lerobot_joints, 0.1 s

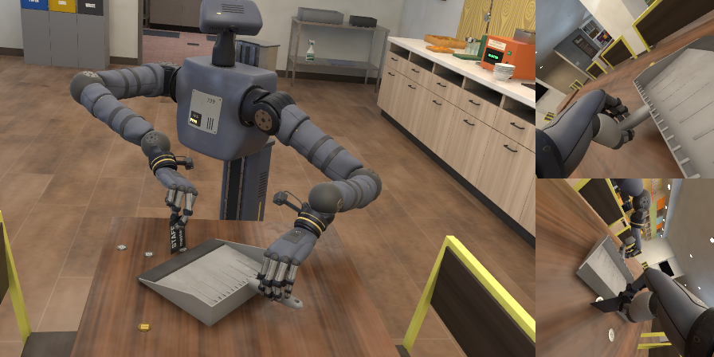R joints 94 -3 -104 89 41 -26 34, 482 276 67, 43 32 -84, -2 94 35, 0, tips 15 39 124, 24 47 125, 7 51 125, -10 43 56, -22 42 51. L joints -13 67 28 96 71 -52 -9, 511 576 50, 28 7 -96, -96 3 -28, 18, tips 14 -28 124, 22 -62 125, 4 -62 126, -13 -62 121, -27 -58 109. Torso joints 593. Camera 1246 1041 661, -76 -52 -39, -60 79 11
{"right_j1.pos": 93.7, "right_j2.pos": -3.2, "right_j3.pos": -103.8, "right_j4.pos": 88.5, "right_j5.pos": 40.9, "right_j6.pos": -25.5, "right_j7.pos": 34.0, "right_grip.pos": 0, "right_thumb_x.pos": 14.5, "right_thumb_y.pos": 38.8, "right_thumb_z.pos": 123.8, "right_index_x.pos": 23.9, "right_index_y.pos": 47.1, "right_index_z.pos": 124.7, "right_middle_x.pos": 6.6, "right_middle_y.pos": 50.7, "right_middle_z.pos": 125.0, "right_ring_x.pos": -10.4, "right_ring_y.pos": 42.7, "right_ring_z.pos": 55.7, "right_little_x.pos": -22.0, "right_little_y.pos": 41.6, "right_little_z.pos": 50.7, "left_j1.pos": -13.3, "left_j2.pos": 66.7, "left_j3.pos": 28.3, "left_j4.pos": 95.6, "left_j5.pos": 71.2, "left_j6.pos": -51.7, "left_j7.pos": -9.5, "left_grip.pos": 19, "left_thumb_x.pos": 14.5, "left_thumb_y.pos": -28.2, "left_thumb_z.pos": 124.5, "left_index_x.pos": 21.6, "left_index_y.pos": -61.7, "left_index_z.pos": 125.3, "left_middle_x.pos": 4.3, "left_middle_y.pos": -61.6, "left_middle_z.pos": 125.9, "left_ring_x.pos": -13.1, "left_ring_y.pos": -62.4, "left_ring_z.pos": 121.4, "left_little_x.pos": -27.4, "left_little_y.pos": -57.6, "left_little_z.pos": 109.4, "t1.pos": 593.0}

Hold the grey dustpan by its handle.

{"right_j1.pos": 93.6, "right_j2.pos": -3.2, "right_j3.pos": -103.8, "right_j4.pos": 88.4, "right_j5.pos": 40.9, "right_j6.pos": -25.4, "right_j7.pos": 34.0, "right_grip.pos": 0, "right_thumb_x.pos": 21.2, "right_thumb_y.pos": 69.3, "right_thumb_z.pos": 108.5, "right_index_x.pos": 17.7, "right_index_y.pos": 30.9, "right_index_z.pos": 116.4, "right_middle_x.pos": 4.4, "right_middle_y.pos": 35.0, "right_middle_z.pos": 115.1, "right_ring_x.pos": -10.2, "right_ring_y.pos": 42.1, "right_ring_z.pos": 55.9, "right_little_x.pos": -21.3, "right_little_y.pos": 41.2, "right_little_z.pos": 50.8, "left_j1.pos": -13.2, "left_j2.pos": 66.1, "left_j3.pos": 28.0, "left_j4.pos": 95.2, "left_j5.pos": 71.6, "left_j6.pos": -51.3, "left_j7.pos": -9.8, "left_grip.pos": 4, "left_thumb_x.pos": 16.3, "left_thumb_y.pos": -38.9, "left_thumb_z.pos": 122.2, "left_index_x.pos": 21.2, "left_index_y.pos": -54.7, "left_index_z.pos": 123.1, "left_middle_x.pos": 4.0, "left_middle_y.pos": -57.5, "left_middle_z.pos": 124.1, "left_ring_x.pos": -12.8, "left_ring_y.pos": -60.1, "left_ring_z.pos": 120.7, "left_little_x.pos": -27.6, "left_little_y.pos": -57.8, "left_little_z.pos": 109.5, "t1.pos": 592.7}
